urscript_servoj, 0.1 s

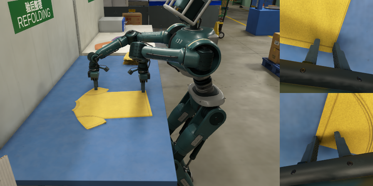R joints 88 27 -110 57 -80 72 -150, 594 -238 815, 0 -1 -100, 2 100 -1, 36. L joints 95 -17 -114 91 -85 65 -75, 285 -149 819, 0 0 -100, -1 -100 0, 30. Torso joints 361. Base. Camera 451 1260 1477, -9 -90 -43, -99 11 -1
servoj([1.5282, 0.4739, -1.9204, 0.9895, -1.4015, 1.2485, -2.6244]) # right
rq_move(172) # right
servoj([1.6583, -0.3044, -1.9828, 1.5800, -1.4850, 1.1339, -1.3076]) # left
rq_move(186) # left
set_torso([0.361])
set_base([0.000, 0.000, 0.0000])

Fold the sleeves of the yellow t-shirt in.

servoj([1.5217, 0.4708, -1.9205, 0.9828, -1.4027, 1.2439, -2.6276]) # right
servoj([1.6522, -0.3068, -1.9889, 1.5753, -1.4890, 1.1299, -1.3084]) # left
set_base([0.000, 0.000, 0.0001])
